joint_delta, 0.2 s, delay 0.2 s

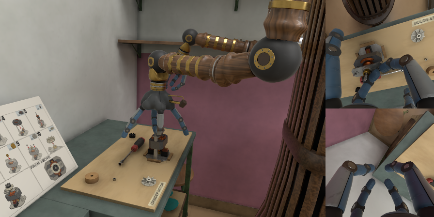R joints -47 -24 51 115 8 -77 -76, 524 -427 247, 39 -16 -91, 23 97 -7, 44, tips 0 -32 179, 32 0 179, 0 31 179, -31 0 179. L joints -17 -1 -16 91 -1 -90 -28, 455 -4 122, 0 0 -100, -49 87 0, 4, tips 0 12 162, 123 0 174, 0 -12 162, -125 0 173. Torso joints 777. Base. Camera 200 815 471, 26 -93 -27, -96 -29 4

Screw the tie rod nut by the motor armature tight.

R500500500500500500500501t500500500i500500500m500500500r500500500 L502501500498500499584501t500501500i500500499m500499500r500500499 B500500500
